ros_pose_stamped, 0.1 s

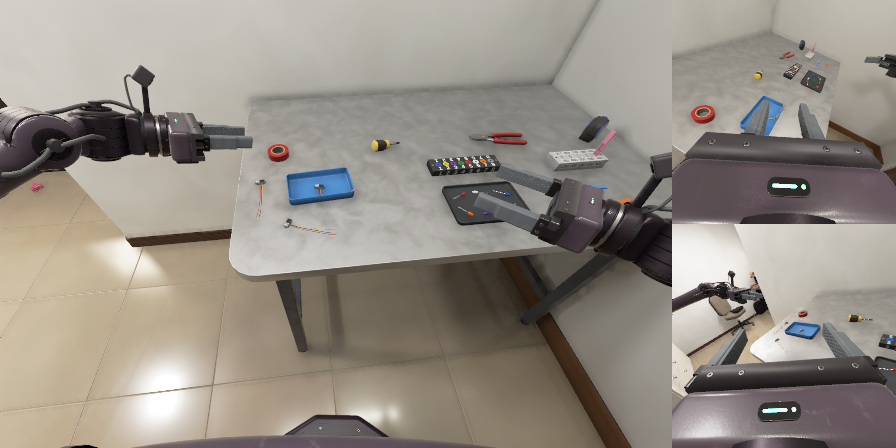R 452 -229 1053, 60 80 -7, 77 -60 -21, 110. L 601 187 1032, 44 -84 -31, -85 -50 17, 42. Camera 131 2 1349, 64 1 -77, 2 -100 0
right_pose: {position: {x: 0.4516, y: -0.2288, z: 1.0529}, orientation: {x: -0.686, y: -0.254, z: -0.573, w: 0.369}}
right_gripper: {position: 0.1100}
left_pose: {position: {x: 0.6008, y: 0.1871, z: 1.0316}, orientation: {x: 0.726, y: -0.357, z: 0.473, w: 0.348}}
left_gripper: {position: 0.0421}

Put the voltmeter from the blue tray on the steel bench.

right_pose: {position: {x: 0.4518, y: -0.2291, z: 1.0529}, orientation: {x: -0.686, y: -0.254, z: -0.573, w: 0.369}}
left_pose: {position: {x: 0.6086, y: 0.1633, z: 1.0149}, orientation: {x: 0.775, y: -0.317, z: 0.450, w: 0.310}}
